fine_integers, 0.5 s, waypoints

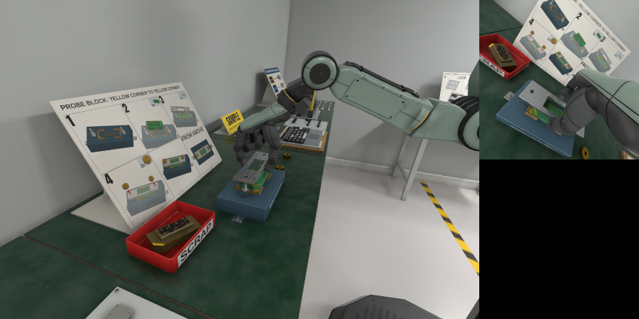R 517 235 97, -1 -1 -100, 96 29 -1, 29, tips 20 22 148, 19 87 150, 8 54 76, -13 51 67. Camera 206 703 353, 56 -72 -40, -78 -62 3
51652,23523,9706,-18714,-25221,150,2907,1960,2244,14845,1930,8748,14963,842,5374,7602,-1334,5069,6741

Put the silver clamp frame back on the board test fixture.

51703,23560,8460,-18714,-25221,151,1387,2073,4216,14448,2163,6940,14607,843,5376,7593,-1332,5072,6732
